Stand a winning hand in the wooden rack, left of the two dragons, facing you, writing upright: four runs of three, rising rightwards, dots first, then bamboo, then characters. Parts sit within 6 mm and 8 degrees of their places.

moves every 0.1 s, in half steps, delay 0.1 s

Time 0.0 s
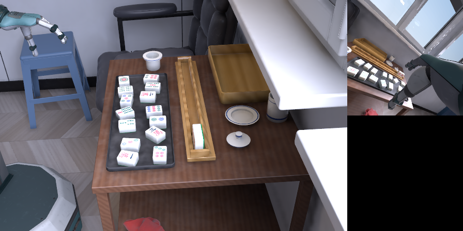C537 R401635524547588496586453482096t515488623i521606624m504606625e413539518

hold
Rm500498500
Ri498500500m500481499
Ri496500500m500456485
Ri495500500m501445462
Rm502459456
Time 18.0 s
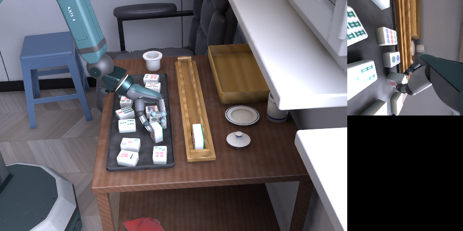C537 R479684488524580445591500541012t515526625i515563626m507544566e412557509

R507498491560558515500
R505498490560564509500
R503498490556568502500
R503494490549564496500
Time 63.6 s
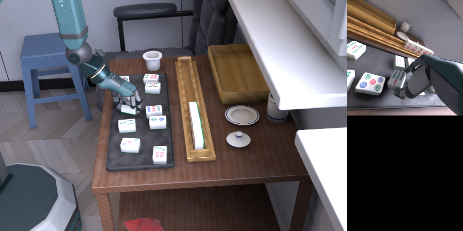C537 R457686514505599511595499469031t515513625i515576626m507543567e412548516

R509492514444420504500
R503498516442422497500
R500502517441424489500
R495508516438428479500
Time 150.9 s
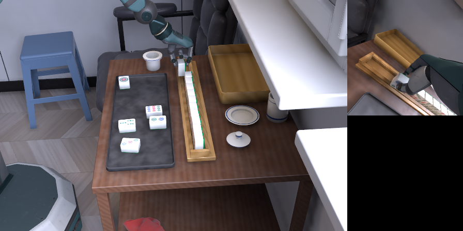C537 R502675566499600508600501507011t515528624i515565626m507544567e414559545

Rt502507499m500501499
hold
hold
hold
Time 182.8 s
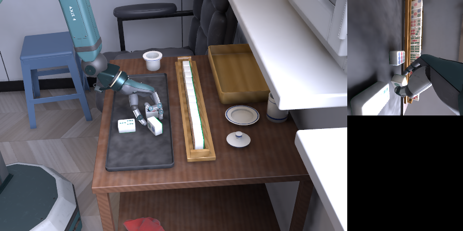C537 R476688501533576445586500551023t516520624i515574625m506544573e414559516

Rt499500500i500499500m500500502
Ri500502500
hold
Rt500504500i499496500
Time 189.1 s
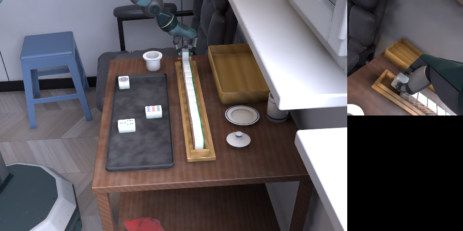C537 R504675585499599516600500507011t515528625i515565625m507544567e413565554

R495528487
R499522492
R500518494
R501514496
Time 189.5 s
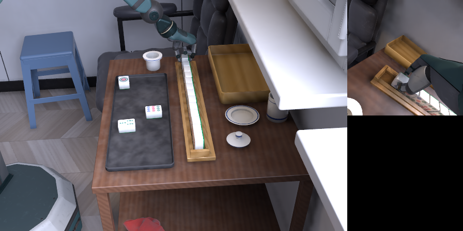C537 R503680583499599514600500508011t515528625i515565625m507544567e413568553

R501508496500500500500
R499504498
hold
hold
R499500498t500503499i500497499
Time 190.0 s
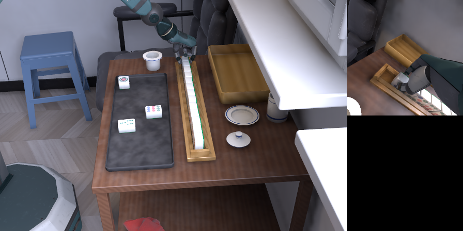C537 R503682583499599514600500508011t515528625i515565625m507544567e413570553

Rt500499500i500499500
R499498498t500498500i500502500
Rt500496500i500504500
Rt500490500i500510500m500500502
R498496501t500489500i500512500m500499503
R490474497i500509500m500498504
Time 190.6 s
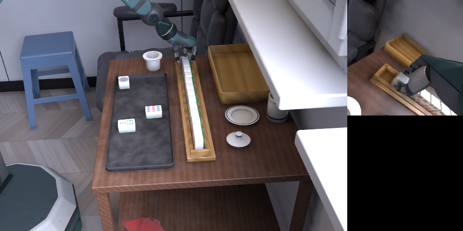C537 R503682582499599514600500507019t515523625i515570626m507544567e413570553

R475452490498498501500i500504500m500500505
R445456477
R414478466496496499500m500501503
R395494460496496499500
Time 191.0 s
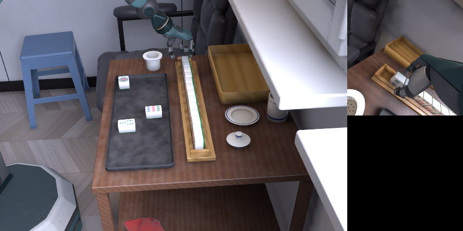C537 R498675580499599513600500508031t515515625i515579626m507543573e412558552

R389498456494496502500
R389506456494496502500
R393514459494496502500
R398526461494496502500
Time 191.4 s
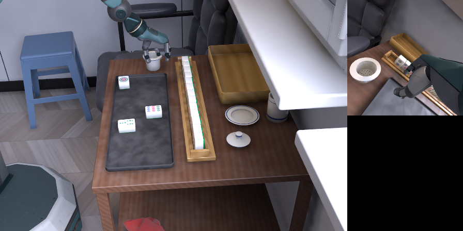C537 R476674571500600510599499511031t515515625i515579626m507543574e409544550

R402532462
R405538463496498499500
R414536464496498499500
R445524477496498501500
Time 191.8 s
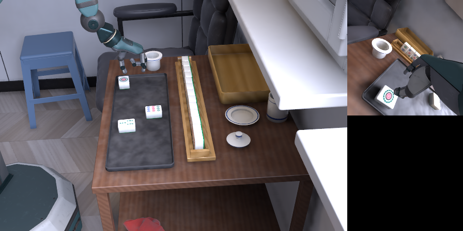C537 R455680563500600507599499513031t515515625i515579626m507543574e409542548

R480510492
hold
hold
hold
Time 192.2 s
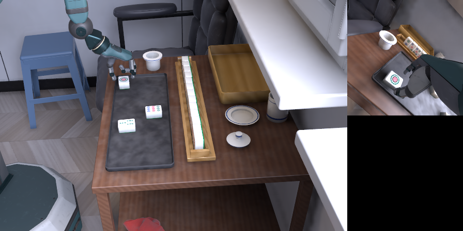C537 R448683560499600505599500514031t515515625i515579626m507543574e410544547

hold
hold
R500522500
R500540500
R500534500
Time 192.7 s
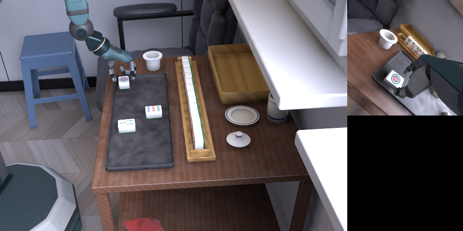C537 R448686560499600505599500514031t515515625i515579626m507543574e410545547

hold
hold
Rt500501500
Rt500505500i500494500
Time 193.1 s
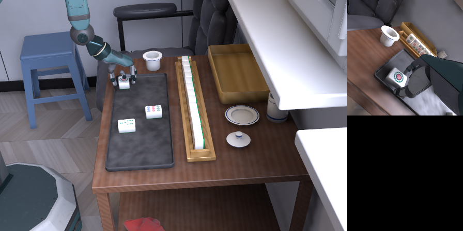C537 R448689560499600505599500514031t515515625i515579626m507543574e412549547

Rt500506500
Ri500494500
Rt500505500i500494500
Rt500505500i500494500
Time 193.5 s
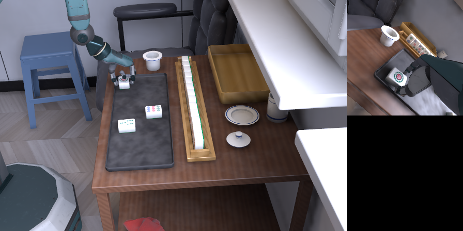C537 R448689560499600505599500514023t515520625i515572626m507543574e412549547

Rt500500499i500496500
Rt500504499i501495499m500500499
Rt500506498i501494498m500500497
Rt500508499i501493499
R506494504m500500497
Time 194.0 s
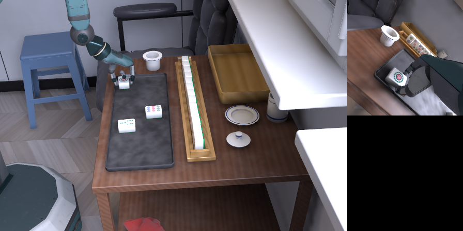C537 R448689560499600505599500514021t515521624i515570626m507544573e412549547

R511492507502502499500m500500497
R513498508513516500500t501506499m500500497
R510508505528536501500
R501510497544556498500m500500497
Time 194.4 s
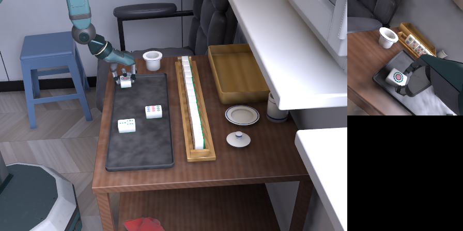C537 R450688561500600509600500510020t515521624i515570626m507544569e411549548

R491506493556566491500
R484508491564568482500
R482506491560556477500
R495488498514514493500
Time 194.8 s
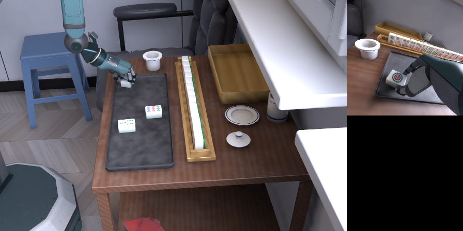C537 R450690562515590542594499467020t515521624i515570626m507544566e413556546

R510470503465466514500
R518464511437438520500
R515470512435426514500
R513478514438422504500
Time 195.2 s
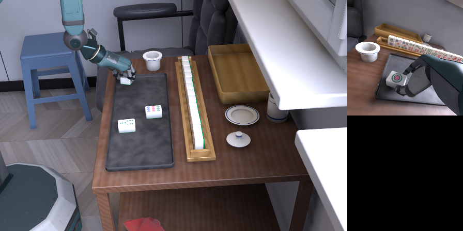C537 R450686562508594532598499478020t515521624i515570626m507544566e412550546

R510484518441418495500
R505488520445418487500
R498494518446420478500
R491500518449422469500
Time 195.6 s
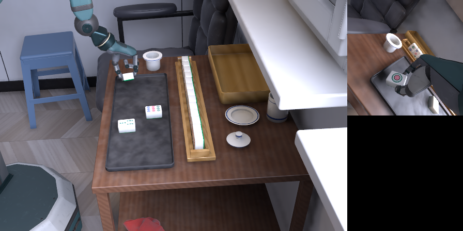C537 R452682563504600492593499536020t516521624i515570626m507544566e409543550

R487504517450426460500
R484510514451430451500
R481516511456440445500
R478518510472462461500
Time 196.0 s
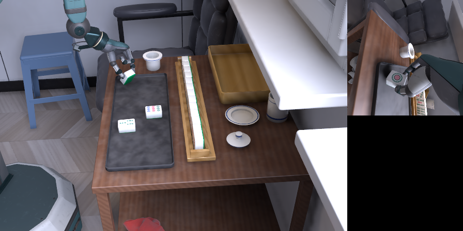C537 R452683565542585469562499579020t516521624i515570626m507544566e409548555

R480514509488484485500
R487510506
hold
hold
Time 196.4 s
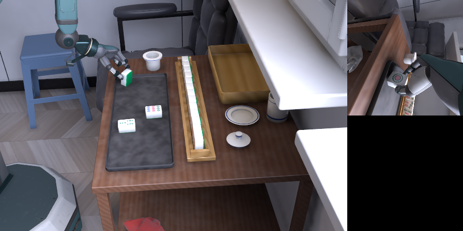C537 R448685567561572468546500589020t515521624i515569626m507544566e410556559

hold
Rt500503500i500497499
R500498500t499500500i500499500
R500498500500500500500t500498500i500502500
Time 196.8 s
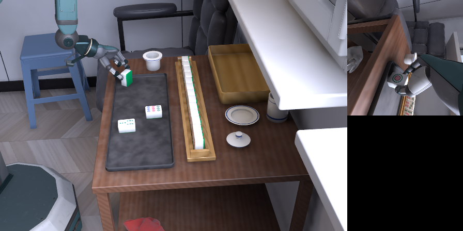C537 R448685567561572468547500588021t515521624i515570626m507544566e410556559

Rt500496500i500504500
Rt500493500i500510500m500500502
R502496499501502502500t500495500i500507500m500500505
R504476499505506507500t500499500m500500506
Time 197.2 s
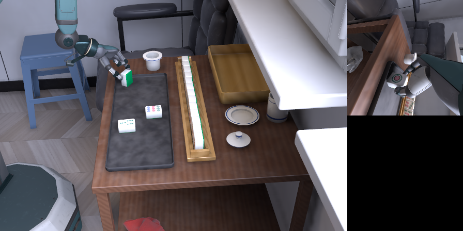C537 R448685567561572468547500589027t515517625i515575626m507544566e410556559

R504456499510512516500t500502500i500500499m499500505
R506458498521528531500i500499499
R511472496534544543500m500500502
R515486495542558547500
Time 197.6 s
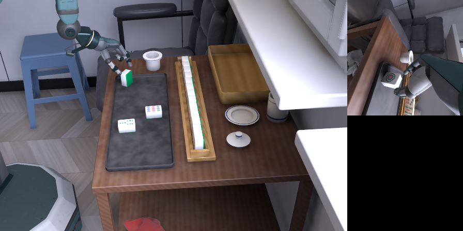C537 R449679567549581468555499583030t515516625i515578625m506543573e408545557

R514492493547568543500
R512494492550574536500
R509496490552578527500
R506500487553580518500
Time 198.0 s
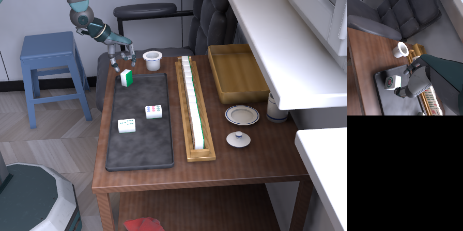C537 R450677567509598485587499549029t515516625i515578625m506543574e407538553

R504502486555580511500
R501502485558578501500
R499504485561574494500
R495506487566570483500
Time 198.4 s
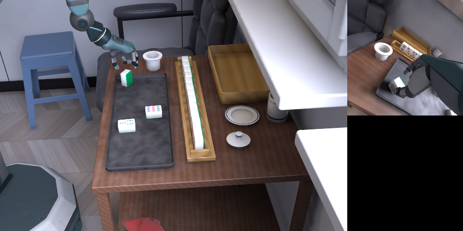C537 R450677566502597523600499494029t515516625i515578625m506543574e408540549

R494508487564562478500
R495504491543538483500
hold
R500500500503502497500
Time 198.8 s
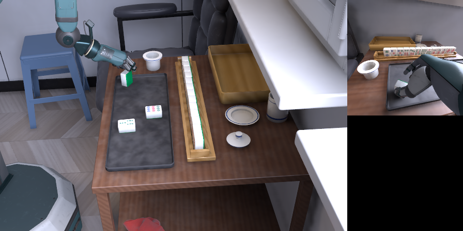C537 R451677565528579554589500454029t515516625i515578625m506543574e412550547

R500500500
hold
Rt500505500i500496500
R496508501496498501500
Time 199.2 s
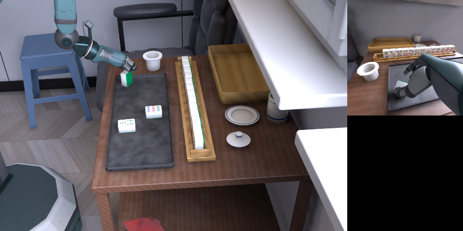C537 R451677565529578555588500453029t515516625i515578625m506543574e412550547

R494520502493494505500t500501500i500499500
R497532503t501505499i501495500m500500499
R498536501t501500500i500501500m499500500
R500526500t500504500i500496500m500500499
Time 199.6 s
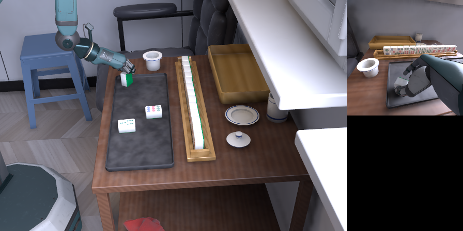C537 R450681565526580553590500456023t515520624i515574625m507543574e412553548

Rt500499500i499500500m500500501
R500500500
Ri500501500
Rt500504500i500495500
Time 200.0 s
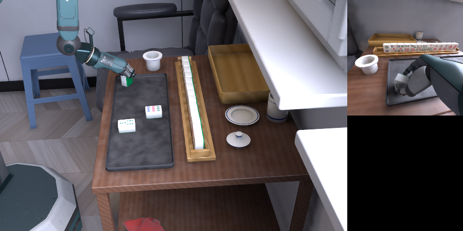C537 R450684565526580553590500456021t515522624i515572625m506543574e413556548

Ri500495500
Rt500504500
Rt500504500i500495500
hold
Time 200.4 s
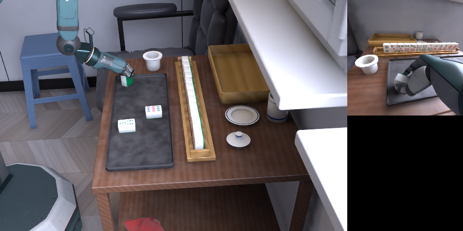C537 R450684565526580553590500456016t515525624i515568625m506543574e413556548

Rt499504500i500495500
Rt500499500i500499500
Rt500503499i501496499m500500499
R500500500496496501500t501504499i501495499m500500497
R508498504474478509500t501506499i501494499
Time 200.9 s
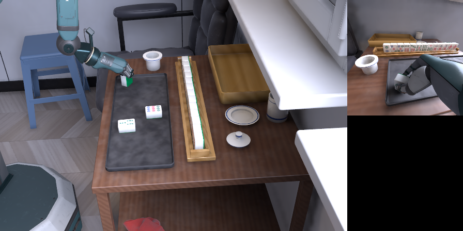C537 R450684565526580553590500456012t515527624i515565626m506543574e413556548

R518496509453456516500t500505499m500500497
R523496511443444518500m500500497
R520496510443438511500m500500497
R518498511446434504500m500500497
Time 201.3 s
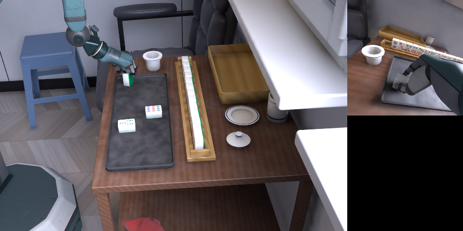C537 R452685566508594533598499480011t516527624i516564626m506543570e411549549

R516494509451436500500
R509462507470458498500
R506428504
R511416509
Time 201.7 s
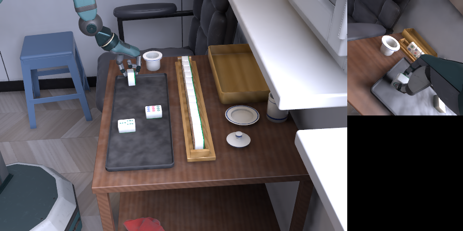C537 R455682566500600502598500521011t515527624i516564626m507543567e409543550

R523430517503502501500
R549456538507504502500t501505499m500501499
R573480553510506503500
R587494563511508502500
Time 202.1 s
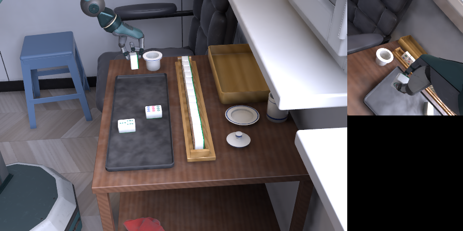C537 R460668570500600504598500521012t515527624i516564626m507544567e404533551

R591498566513510502500
R591498568513510502500
R591500566513510502500
R592506559513510500500
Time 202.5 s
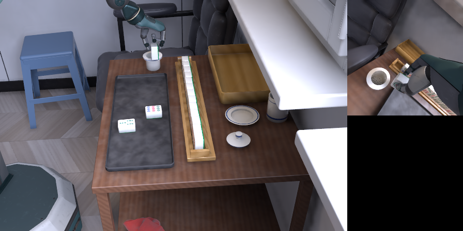C537 R478667584498599512599501515012t516527624i516564626m507544567e407541555

R590514547510510499500
R587530525508508497500
R579540502504508499500
R551530493
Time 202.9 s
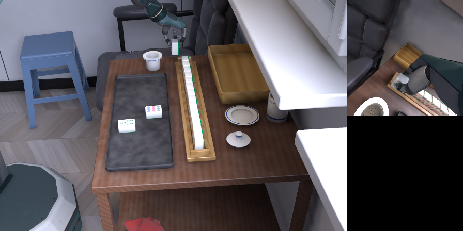C537 R497670595498598519600501508012t516527624i516564626m507544567e410557558

R520512495
hold
hold
hold
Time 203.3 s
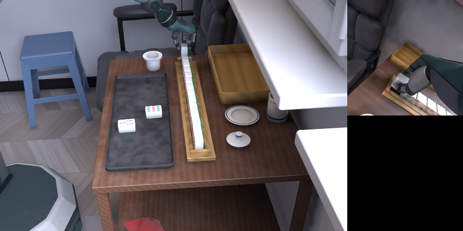C537 R503674594498598519600501506012t516527624i516564626m507544567e412566557

hold
hold
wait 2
R501504491
R504508486497500499500
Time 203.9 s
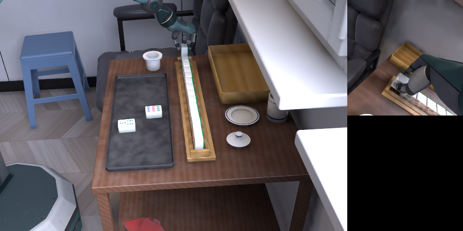C537 R503674594499598520600500506012t516527624i516564626m507544567e412566557

R504516488
R501520496
R497524499
R500522500
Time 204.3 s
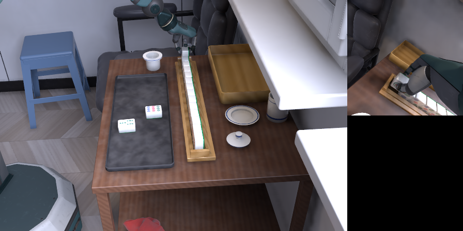C537 R504677592499598519600500506012t516527624i516564626m507544567e412569556

R500522500
R500518500
R500510500
hold
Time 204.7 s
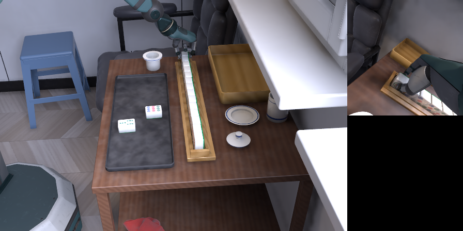C537 R504682592499598519600500506012t516527624i516564626m507544567e412573556

hold
Rt501503499i500498499
R500502500t500501500i500501500
Rt500498500i500502500
R500500500t500496500i500504500
Rt500489500i500512500m500500502
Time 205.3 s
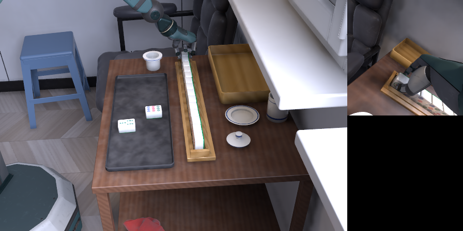C537 R504682592499598519600500506014t516526624i516565625m507544566e412574556

R500494500t500488500i500514500
R497468499t500492500i500510500m500499505
R494442500500500500500m500499505
R474430498m500500505
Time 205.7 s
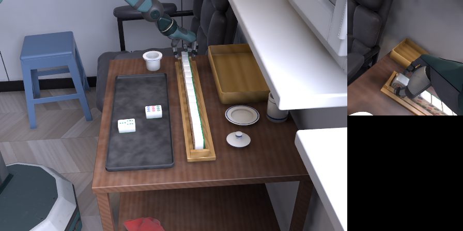C537 R503680592499598519600500506031t516515624i516578626m507544569e412571556

R451436498500498500500
R425442496500496500500
R408448496499496503500
R399450497499496503500
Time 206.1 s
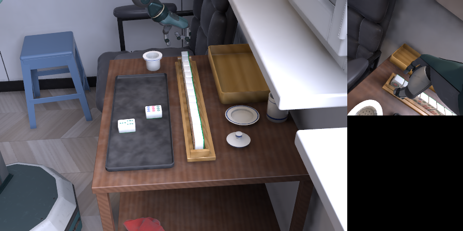C537 R494666591500598519600499508033t516514624i516579625m507544574e409551557

R404454497499494503500
R437470501
hold
hold
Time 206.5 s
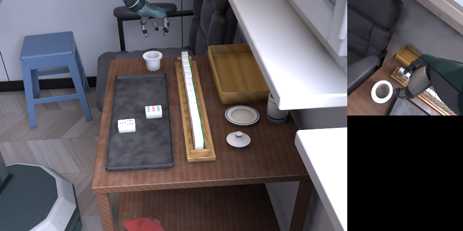C537 R477657590499598519599499511033t516514624i516579625m507544574e403533557

hold
hold
hold
hold
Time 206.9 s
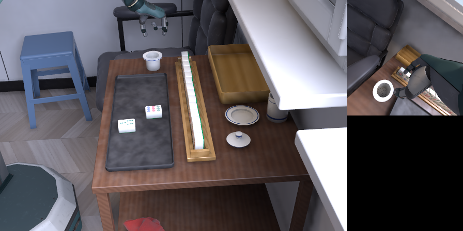C537 R476657591498598518599500511033t516514624i516579625m507544574e403533557

R499500498
hold
hold
hold
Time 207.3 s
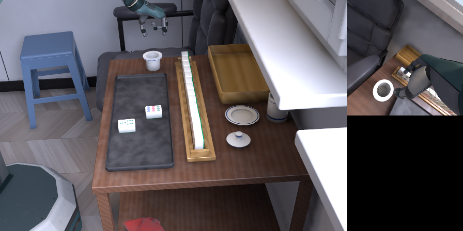C537 R476657590498598518599500511033t516514624i516579625m507544574e403533557

hold
hold
hold
hold
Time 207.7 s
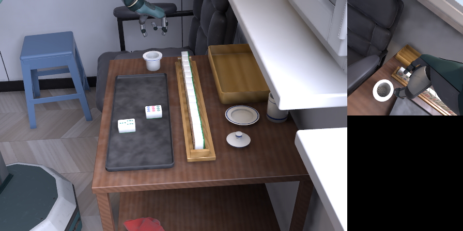C537 R476657590498598518599500511033t516514624i516579625m507544574e403533557

hold
hold
hold
hold
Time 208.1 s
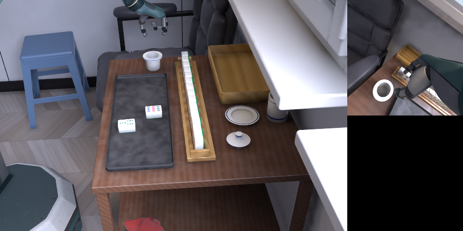C537 R476657590498598518599500511033t516514624i516579625m507544574e403533557

done
